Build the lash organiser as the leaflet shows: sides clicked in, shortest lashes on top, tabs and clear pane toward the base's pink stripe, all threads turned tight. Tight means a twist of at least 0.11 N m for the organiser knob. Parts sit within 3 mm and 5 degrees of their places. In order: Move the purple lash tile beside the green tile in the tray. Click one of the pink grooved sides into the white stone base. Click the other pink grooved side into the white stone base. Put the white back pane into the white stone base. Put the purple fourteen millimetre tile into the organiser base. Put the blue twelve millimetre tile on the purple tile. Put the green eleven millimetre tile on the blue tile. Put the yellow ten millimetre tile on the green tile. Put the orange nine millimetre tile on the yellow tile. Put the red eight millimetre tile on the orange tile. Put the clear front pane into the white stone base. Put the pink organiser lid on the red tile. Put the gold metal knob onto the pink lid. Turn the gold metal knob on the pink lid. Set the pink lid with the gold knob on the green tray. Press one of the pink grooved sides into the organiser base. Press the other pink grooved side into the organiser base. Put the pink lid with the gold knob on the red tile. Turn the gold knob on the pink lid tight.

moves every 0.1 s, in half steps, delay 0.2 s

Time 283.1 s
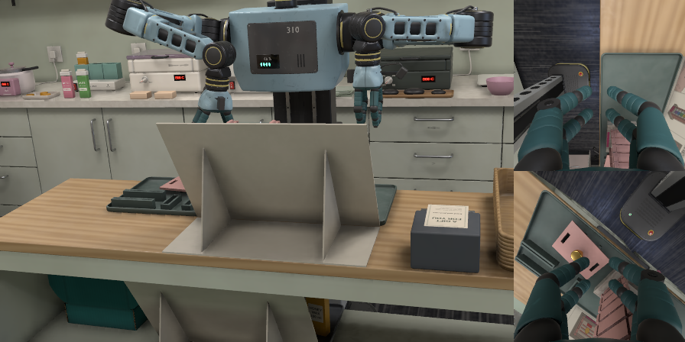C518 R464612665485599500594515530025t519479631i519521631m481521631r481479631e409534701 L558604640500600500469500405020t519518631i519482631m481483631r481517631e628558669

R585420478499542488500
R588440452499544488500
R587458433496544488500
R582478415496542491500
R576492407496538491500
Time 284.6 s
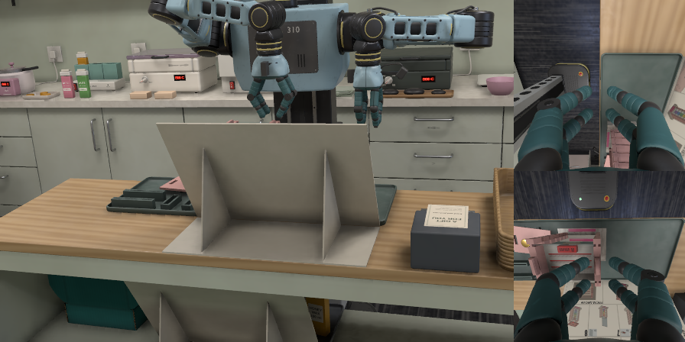C518 R500594636500600500595500469025t519479631i519521631m481521631r481479631e440529683 L558604640500600500469500405020t519518631i519482631m481483631r481517631e628558669

hold
R497516502
R495532503
R493542505
R493542505
R495538503
R497532502
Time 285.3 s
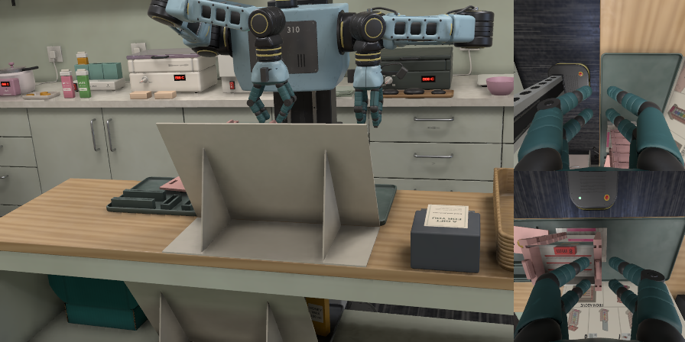C518 R500600636500600500595500469025t519479631i519521631m481521631r481479631e439532682 L558604640500600500469500405020t519518631i519482631m481483631r481517631e628558669

R500520503
hold
hold
hold
Rt500505500i500495500m500495500r500506500
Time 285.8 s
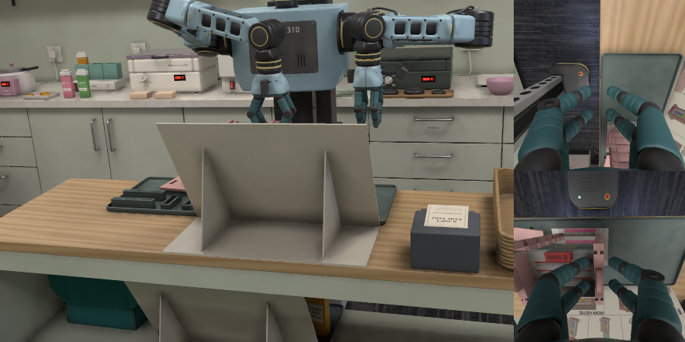C518 R500604636500600500595500469025t519479631i519521631m481521631r481479631e439534681 L558604640500600500469500405020t519518631i519482631m481483631r481517631e628558669

hold
Rt500505500m500495500r500506500
Rt500505500i500495500m500495500r500506500
Rt500505500i500495500m500495500r500506500
Rt500505500m500495500r500506500
Rt500505500i500495500m500495500r500506500
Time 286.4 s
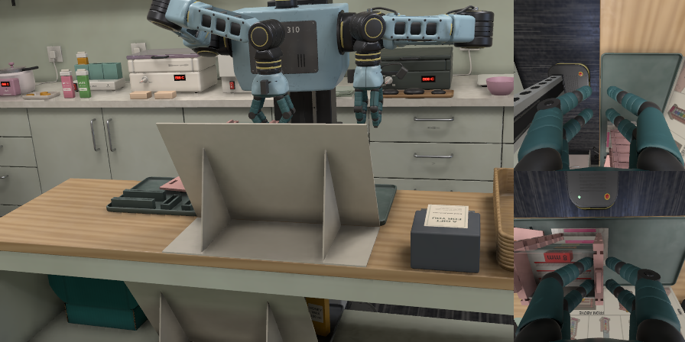C518 R500604636500600500595500469013t519486631i519515631m481515631r481486631e439533681 L558604640500600500469500405020t519518631i519482631m481483631r481517631e628558669

Rt500506498i500491497m500492497r500509496
Rt500517491i500474486m500474486r500526485
Rt500526483i500461471m500461471r500539470
Rt500528481i500458466m500458467r500541466
R497498502500502500500
R496496501502502499500
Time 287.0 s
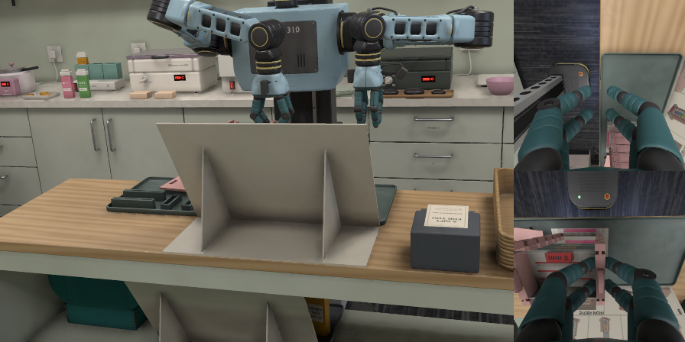C518 R500604636500600500595500469005t519491630i519512631m481512631r481491631e439534681 L558604640500600500469500405020t519518631i519482631m481483631r481517631e628558669

R496496498503502498500
R496496498
R496498498
R498502501502500499500
R498508501
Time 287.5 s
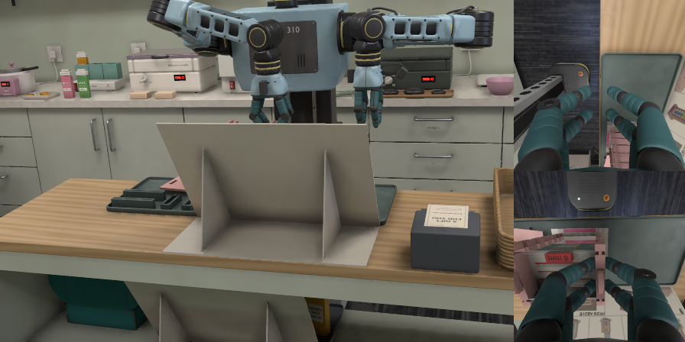C518 R499604635501600502595500468005t519491630i519512631m481512631r481491631e439534681 L558604640500600500469500405020t519518631i519482631m481483631r481517631e628558669

R500512503
R498516504
R498520504
R498522504
R498518501
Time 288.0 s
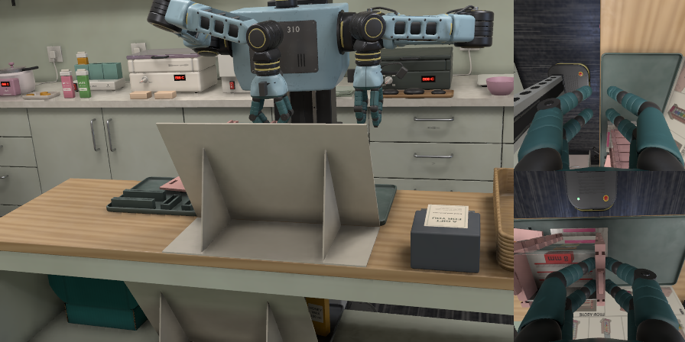C518 R499605635501600502595499468005t519491630i519512631m481512631r481491630e439535681 L558604641500600500469500405020t519518631i519482631m481483631r481517631e628558669

R498510501
R498502501
R498496501
R500490503
hold
R500490503
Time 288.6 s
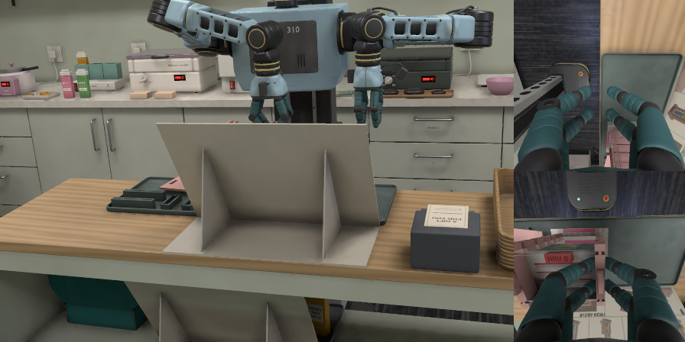C518 R499605635501600502595500468005t519491630i519511630m481512631r481491630e439535681 L558604640500600500469500405020t519518631i519482631m481483631r481517631e628558669

hold
hold
Rt500521488i500467478m500467478r500533477
Rt500508497i500487495m500487495r500513495
Rt500499500i500501500m500501500r500499500
Rt500497500i500503500m500503500r500497500
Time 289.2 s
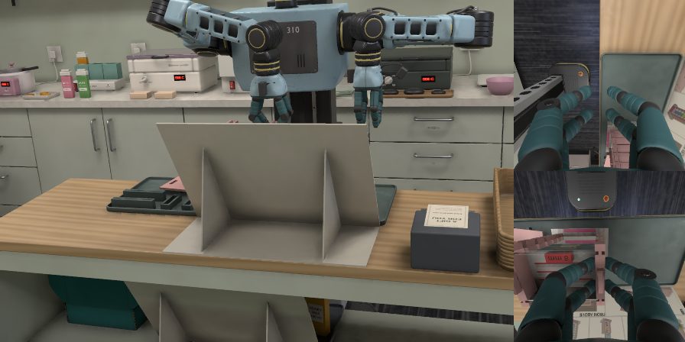C518 R499604635501600502595499468007t519490630i519512631m481512631r481490631e439534681 L558604640500600500469500405020t519518631i519482631m481483631r481517631e628558669

Rt500496499i500505499m500505499r500496499
Rt500491500i500509500m500509500r500491499
Rt500490500i500507500m500507500r500490499
Rt500494501i500504500m500504500r500493500
R497498502i500501500m500501500r500497500
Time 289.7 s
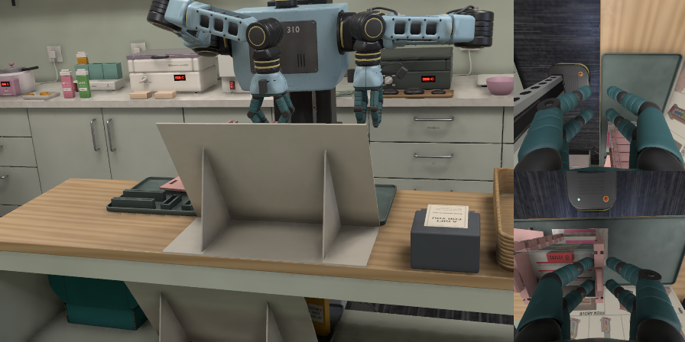C518 R499603635501600502595500468023t519480630i519520631m481520631r481481631e439534681 L558604640500600500469500405020t519518631i519482631m481483631r481517631e628558669

R499482506498500501500
R499464508t500501500r500501500
R498450511497498502500
R493446510497498502500
R470456514
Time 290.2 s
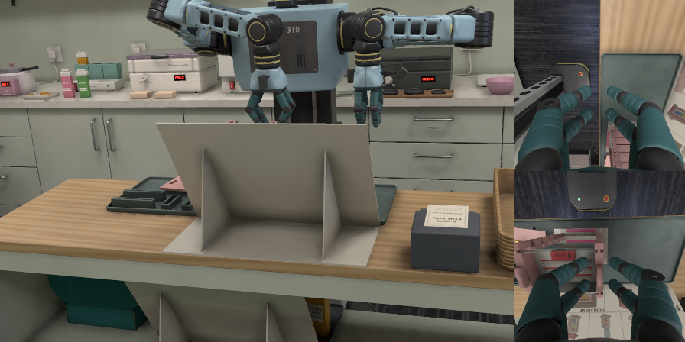C518 R499599636501600501595500468026t519479631i519521631m481521631r481479631e439532682 L558604640500600500469500405020t519518631i519482631m481483631r481517631e628558669

R447468518
R421482524
R408488526
R408494529
R417498528
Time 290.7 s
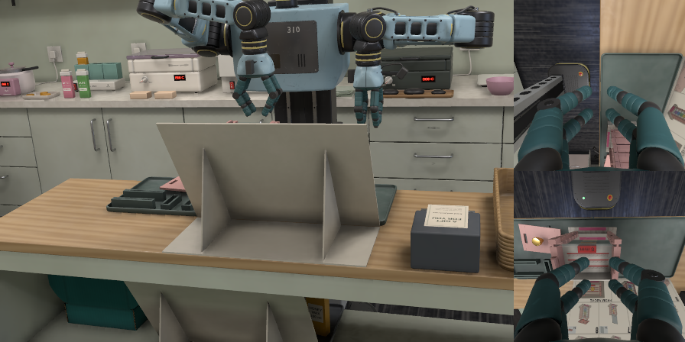C518 R488592640500600500595500469026t519479631i519521631m481521631r481479631e429528688 L558604640500600500469500405020t519518631i519482631m481483631r481517631e628558669

R433502526
R448504520
R469504515
hold
R495500503
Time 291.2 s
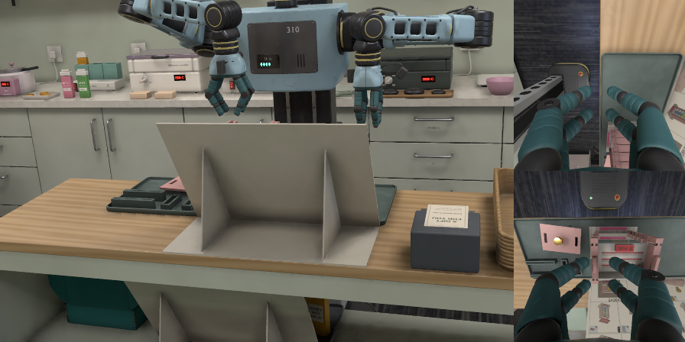C518 R474592644500600500595500469026t519479631i519521631m481521631r481479631e417529695 L558604640500600500469500405020t519518631i519482631m481483631r481517631e628558669

hold
hold
hold
hold
R500518503
R500534503
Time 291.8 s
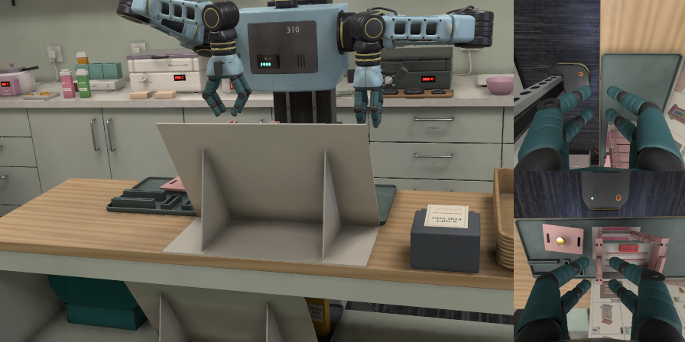C518 R474592644500600500595500469026t519479631i519521631m481521631r481479631e417529695 L558604640500600500469500405020t519518631i519482631m481483631r481517631e628558669

R498548501497500500500
R497548500497502500500e500512493
R498542501
R500534503
hold
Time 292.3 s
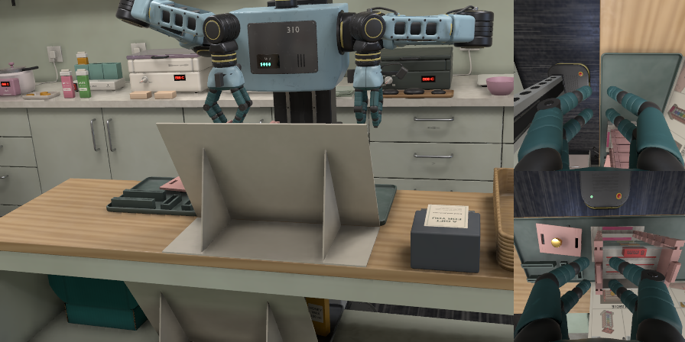C518 R474601644500600500595500468026t519479631i519521631m481521631r481479631e417531694 L558604640500600500469500405020t519518631i519482631m481483631r481517631e628558669

R500508503
hold
hold
Rt500504500i500495500m500495500r500504500
hold
Rt500504500r500504500
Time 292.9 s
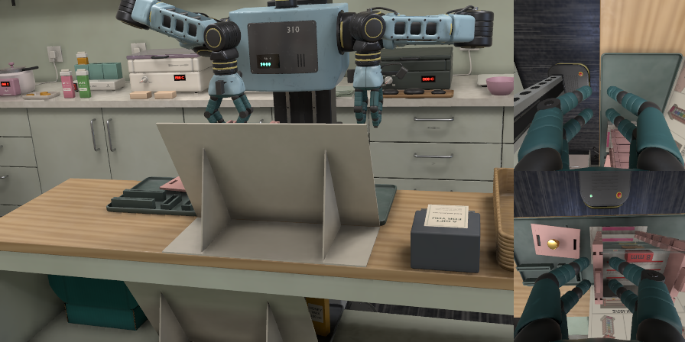C518 R474604644500600499595500468025t519480631i519520631m481520631r481480631e417532693 L558604640500600500469500405020t519518631i519482631m481483631r481517631e628558669

Rt500504500i500495500m500495500r500504500
Rt500504500i500495500m500495500r500504500
Rt500504500r500504500
Rt500504500i500495500m500495500r500504500
Rt500502500i500495500m500495500r500504500
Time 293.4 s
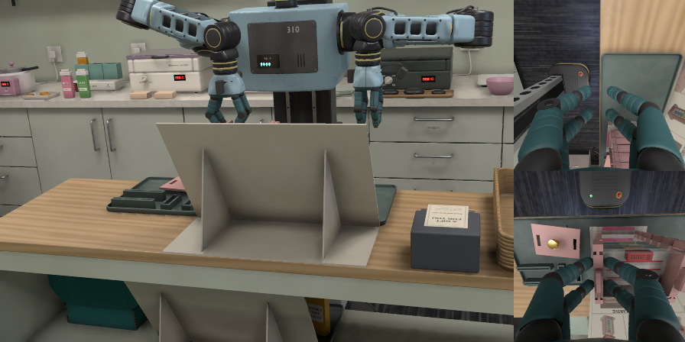C518 R474604644500600499595500468011t519486631i519513631m481513631r481486631e417532694 L558604640500600500469500405020t519518631i519482631m481483631r481517631e628558669

Rt500501500i500499500m500498500r500501500
Rt500512495i500482491m500482491r500518492
Rt500523487i500467478m500467478r500533479
Rt500530480i500459466m500459466r500541467
Rt500528481i500460467m500460467r500540468
Rt500527483m500460468
Rt500527483i500460468r500539469
hold
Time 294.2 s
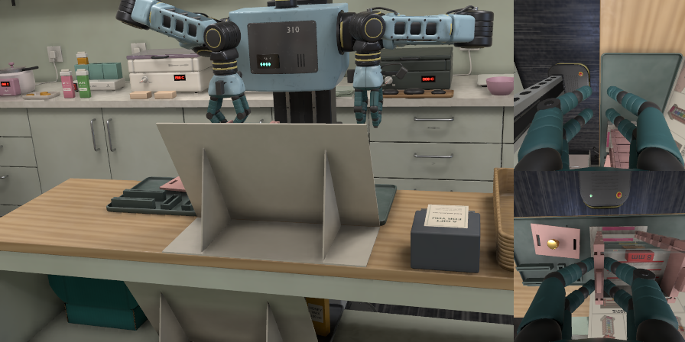C518 R474604644500600499595500468005t519489630i519510630m481510630r481489630e417532694 L558604640500600500469500405020t519518631i519482631m481483631r481517631e628558669

hold
R500500503
R500502503
R500508503
R500514503
R500518503
R497522502
R497522502
R497520502
R497512502
